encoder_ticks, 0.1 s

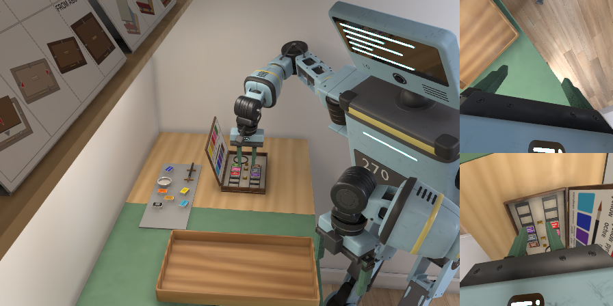R joints 84 110 -81 134 -94 75 -26, 239 -480 100, -2 -1 -100, 78 -63 0, 37. L joints 118 38 -84 103 -81 99 -114, 469 168 244, 0 0 -100, 0 100 0, 110. Torso joints 465. Base. Camera 1054 619 949, -48 -71 -51, -83 56 1
3001,3305,1128,3574,975,2900,1753,37,3386,2478,1087,3218,1128,3174,753,110,465,0,0,2048

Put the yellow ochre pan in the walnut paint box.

3021,3196,1232,3504,1026,3013,1779,37,3385,2478,1087,3218,1128,3174,752,110,465,0,0,2048
